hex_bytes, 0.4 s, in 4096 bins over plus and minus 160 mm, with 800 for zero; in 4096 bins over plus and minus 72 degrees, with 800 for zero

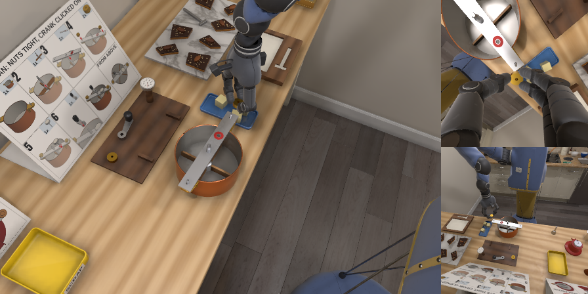R 97 746 621, 1 100 0, -35 0 94, 15, tips 0 -18 176, 15 18 178, -15 20 178. Camera 901, 6 84 54, 100 -7 0

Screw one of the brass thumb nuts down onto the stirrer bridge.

8B27FC8AF800800800FFE800800800800800800800800800
